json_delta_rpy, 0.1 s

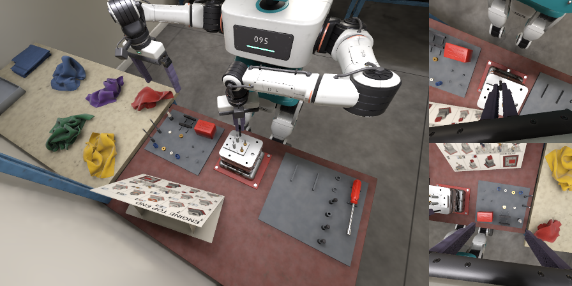R 383 -285 359, 0 0 -100, 0 -100 0, 128. L 365 15 216, 0 0 -100, -50 87 0, 9. Base. Camera 724 209 866, -35 -34 -88, -47 87 -15

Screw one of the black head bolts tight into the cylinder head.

{"left": {"position": {"x": -0.2, "y": -0.4, "z": -1.8}, "grip": 0.00}}
